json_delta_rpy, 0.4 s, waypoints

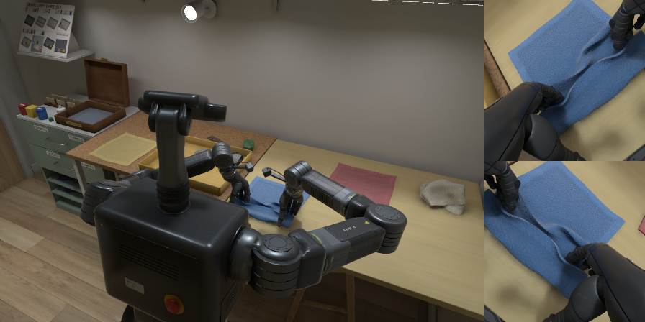R 489 -100 789, -38 9 -92, 91 17 -37, 94, tips 15 -5 124, 21 99 125, 4 110 123, -13 102 121, -27 95 107. L 490 72 789, -39 -8 -92, -91 17 37, 94, tips 15 5 125, 21 -98 126, 4 -110 123, -13 -103 121, -28 -98 106. Base. Camera -379 -359 1602, 76 36 -54, 43 -90 -1

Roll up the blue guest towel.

{"right": {"position": {"x": -10.9, "y": 0.3, "z": -0.4}, "rotation": {"roll": 0.1, "pitch": -1.5, "yaw": 0.1}, "grip": 0.93, "thumb": {"thumb_x": -0.4, "thumb_y": -0.8, "thumb_z": -0.8}, "index": {"index_x": 0.0, "index_y": -0.7, "index_z": 0.0}, "middle": {"middle_x": 0.7, "middle_y": -10.2, "middle_z": 3.1}, "ring": {"ring_x": 0.0, "ring_y": -2.0, "ring_z": 0.0}, "little": {"little_x": -0.9, "little_y": 3.5, "little_z": -1.9}}, "left": {"position": {"x": -10.7, "y": 0.3, "z": 0.2}, "rotation": {"roll": -0.4, "pitch": -1.1, "yaw": 0.0}, "grip": 0.93, "thumb": {"thumb_x": 0.1, "thumb_y": -0.1, "thumb_z": 0.0}, "index": {"index_x": -0.1, "index_y": 0.0, "index_z": 0.0}, "middle": {"middle_x": -0.8, "middle_y": 9.8, "middle_z": 2.3}, "ring": {"ring_x": -0.2, "ring_y": 3.9, "ring_z": 0.0}, "little": {"little_x": -0.4, "little_y": -0.4, "little_z": -0.6}}}
